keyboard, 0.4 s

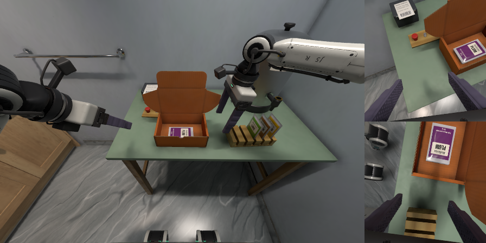R 164 349 349, -11 99 1, -2 -1 100, 100. L -236 303 290, 15 83 54, 96 0 -26, 100. Base. Head 0 46. Camera 486, 0 72 70, 100 0 0

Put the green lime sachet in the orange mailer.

R> d83 r9 w4 q1 l25
